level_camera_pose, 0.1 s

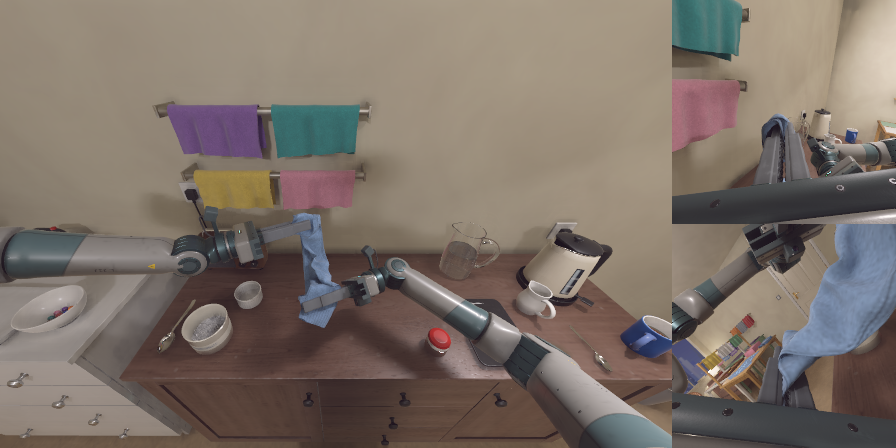R -69 475 329, -91 0 -41, -27 74 61, 5. L -79 330 466, 90 0 44, 43 -24 -87, 4. Base. Head 0 35. Camera 801, 0 58 82, 100 0 0
R483619332409500459473574561005 L480582367590500544543476413004 B500500500 E500500

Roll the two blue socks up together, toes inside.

R484615331409500458478585548004 L480586367589500546545478413004 E499500
